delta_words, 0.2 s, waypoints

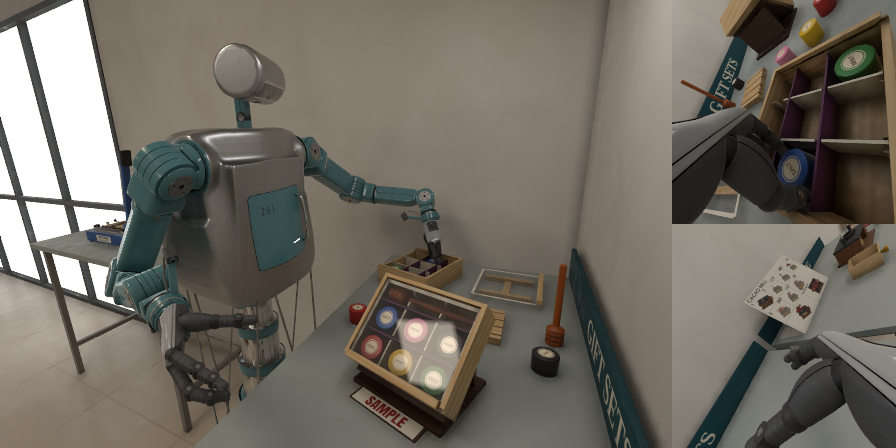R -157 291 422, 98 17 -9, -14 27 -95, 96, tips 15 -12 123, 21 106 124, 4 106 125. L 323 449 1128, 12 99 3, 0 -3 100, 30, tips 15 -14 124, 15 -74 126, 6 -44 64. Base. Camera 499, -1 26 97, 100 5 0

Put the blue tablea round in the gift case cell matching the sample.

R right 0 L right 0 open 1t500502500i500499500m500500500
